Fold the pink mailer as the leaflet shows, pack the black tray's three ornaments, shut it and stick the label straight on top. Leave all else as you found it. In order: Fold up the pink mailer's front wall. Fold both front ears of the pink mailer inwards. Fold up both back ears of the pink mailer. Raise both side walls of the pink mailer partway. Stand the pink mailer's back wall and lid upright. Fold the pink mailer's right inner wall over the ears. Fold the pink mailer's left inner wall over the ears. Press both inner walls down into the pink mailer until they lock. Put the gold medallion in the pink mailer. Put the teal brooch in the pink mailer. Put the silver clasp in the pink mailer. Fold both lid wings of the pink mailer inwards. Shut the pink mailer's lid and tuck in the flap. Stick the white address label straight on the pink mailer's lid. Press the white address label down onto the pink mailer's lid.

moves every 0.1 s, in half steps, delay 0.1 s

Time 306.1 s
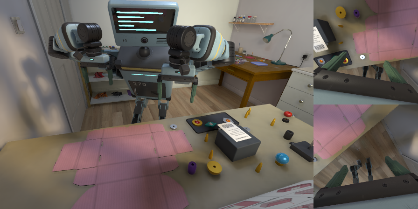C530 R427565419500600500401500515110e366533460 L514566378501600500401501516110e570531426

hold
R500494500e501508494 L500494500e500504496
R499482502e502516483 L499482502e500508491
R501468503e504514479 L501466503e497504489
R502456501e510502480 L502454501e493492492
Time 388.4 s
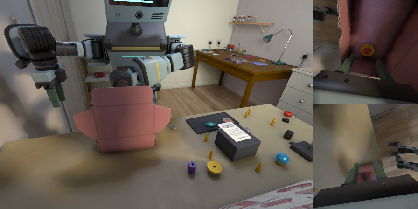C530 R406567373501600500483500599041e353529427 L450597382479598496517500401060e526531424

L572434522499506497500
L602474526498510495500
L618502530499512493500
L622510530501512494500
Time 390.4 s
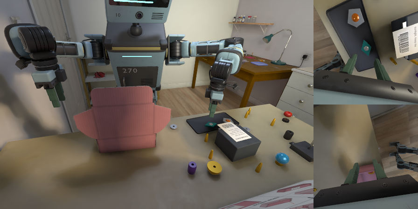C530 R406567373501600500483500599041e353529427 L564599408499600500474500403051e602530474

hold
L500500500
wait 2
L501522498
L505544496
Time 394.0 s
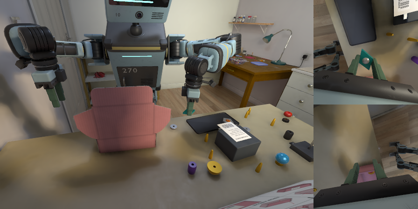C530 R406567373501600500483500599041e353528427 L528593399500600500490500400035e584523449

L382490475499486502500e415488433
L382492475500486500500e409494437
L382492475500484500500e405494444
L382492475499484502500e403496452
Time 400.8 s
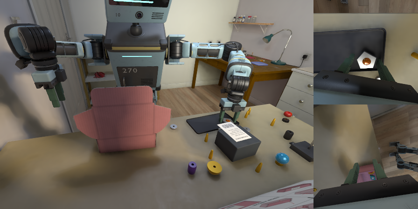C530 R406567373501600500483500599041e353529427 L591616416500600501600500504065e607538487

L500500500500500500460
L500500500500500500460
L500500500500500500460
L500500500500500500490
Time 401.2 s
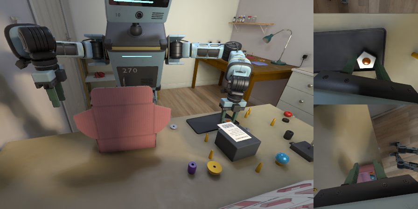C530 R406567373501600500483500599041e353529427 L591616416500600500600500503050e607538487

L500500500500500500490
L500500500500500500490
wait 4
L502476501
L500450500
L497428501
L489418499500504500500
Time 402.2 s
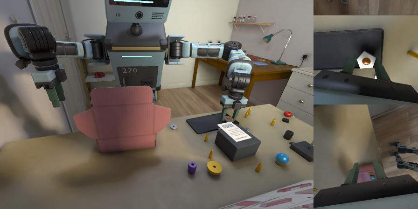C530 R406567373501600500483500599041e353529427 L591611416500600500600500504050e608537489

L458426489500516500500
L424444481500528500500e486468461
L396466475501538498500e479468440
L382484470500544500500e473472430
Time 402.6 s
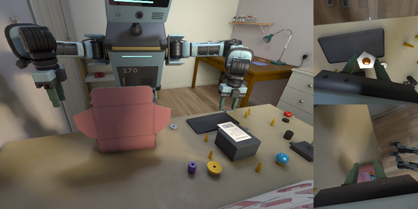C530 R406567373501600500483500599041e353529427 L582596414500600500600500492050e607533486

L376494469502546501500
L374494468500546500500
L373492470499546502500
L375492471499546502500e443476419
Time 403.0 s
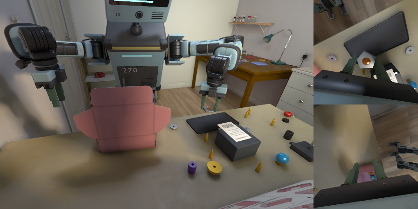C530 R406567373501600500483500599041e353529427 L552593406501600500589500455050e596526464

L376492469499546502500
L376492469500546500500
L376492469500546500500
L376492469499546502500e412492427
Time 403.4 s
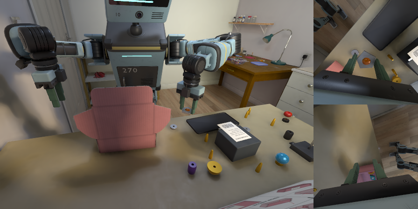C530 R406567373501600500483500599041e353529427 L525591399501600501568500427050e580523446

L376492469499544502500e407490436
L375492471499546502500
L378494470499546502500
L384502471500542500500
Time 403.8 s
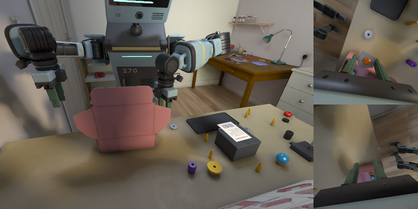C530 R406567373501600500483500599041e353529427 L498589392500600501539501408050e559523432

L409532475500532500500
L443566479497522501500
L476586485
L496588491e485544490
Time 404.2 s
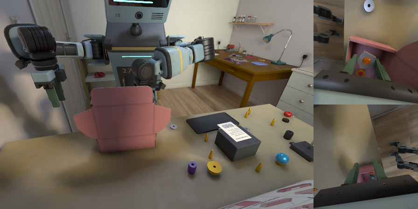C530 R406567373501600500483500599041e353529427 L481596387500600501518501402050e546528427

Re499494502 L503574495500500500500e489532494
L501556498e495530497
L499540497e498524499
L502532501e498518499
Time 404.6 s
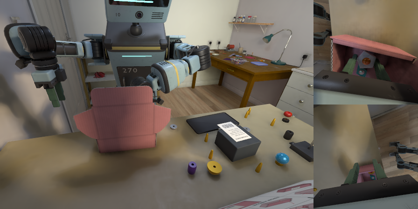C530 R406567373501600500483500599041e353528427 L480612386500600500517500401050e543536426

L501514498e502508501
L501504498
hold
hold
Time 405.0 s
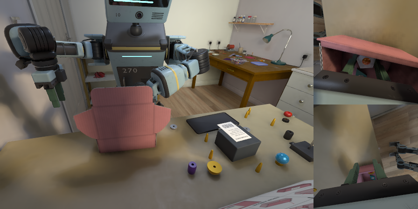C530 R406567373501600500483500599041e353528427 L480617386500600500517500401050e543539425

L500500500500500500510
hold
hold
hold
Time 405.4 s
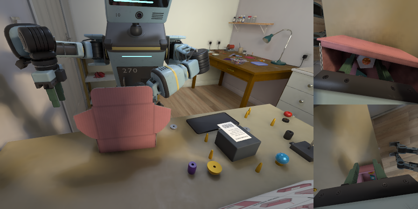C530 R406567373501600500483500599041e353528427 L480617386500600500517500401060e543539425

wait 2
L500496500
L499478502
L501454503
L500422504
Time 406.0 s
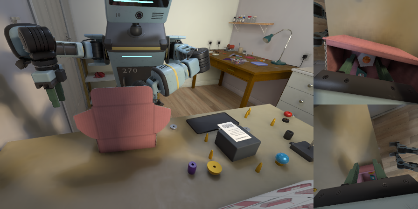C530 R406567373501600500483500599041e353528427 L480612386500600500517500401060e543536426

L501396507
L513384509e521432516
R501500498 L533384510500500500493e534430522
R511498488 L560398511
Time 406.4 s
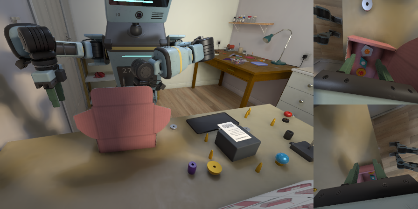C530 R406567373501600500483500599041e353528427 L484587388500600500517500402053e548523429

R525496474 L583414509500500500492
R543490457502500501500 L596422498
R556490444 L592430483503500499495
R563496440 L573450446
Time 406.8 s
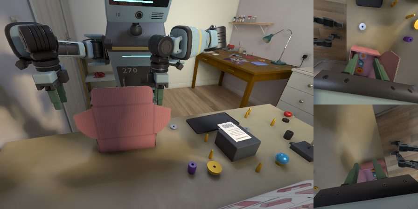C530 R414565364501600502483499599041e364527420 L503570387500600500517500402040e562516436

R562508446 L551474414503500499500
R553524467 L519510420
R540536487499500502500 L494536443502500501500
R525534500 L480542469
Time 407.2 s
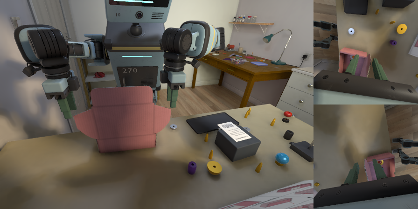C530 R425569357501600502483498599041e376527416 L509569373500600502517502402040e558517434

R517526502500500500500 L480532487
R510514503 L486520497
R504506502
hold
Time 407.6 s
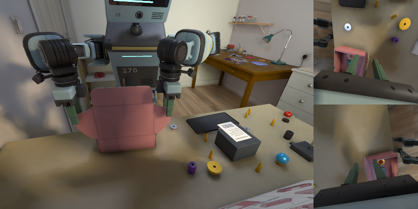C530 R429573357500600502483498599041e379530414 L506574370499600502517502402040e553521431

R500500500
hold
L500502500
hold
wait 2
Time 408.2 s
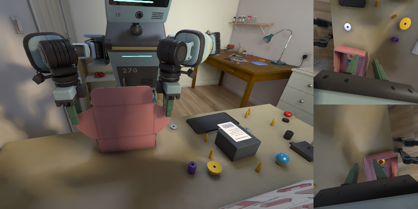C530 R429574357500600502483498599041e379530414 L506575370499600502517502402040e553522431

R500498500
hold
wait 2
R500500500500500500488 L501500498500500500489
R500500500500500500480 L500500496500500500480
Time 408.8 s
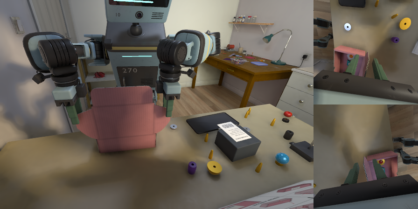C530 R429573357500600502483498599041e379530414 L506575370499600502517502402039e553522431

R501500498
R501500498500500500475 L501500498500502500480
hold
hold
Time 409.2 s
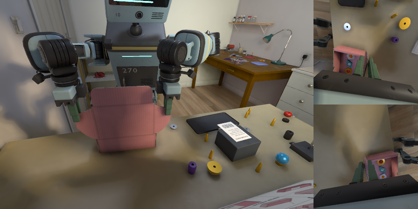C530 R429573357500600502483498599007e379530414 L506575370499600502517502401006e553522430

hold
R500500500500502500500 L500500500500498500500
R500500504500512500500 L500500504501488498500
R500500509500524500500 L498500508501476498500e502486505
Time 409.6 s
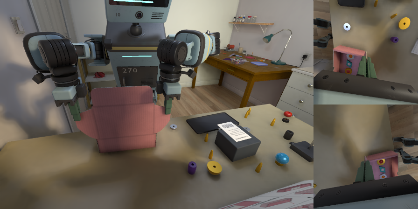C530 R429573357500600502487498599002e379530414 L506575370499600502520502402002e553522431

R502500514499538502500 L495500513501460498500e505484507
R503500520499552502500 L493500519501448498500
R507500522497560501500 L490500520501440498500
R510500523497562501500 L487500520498438499500
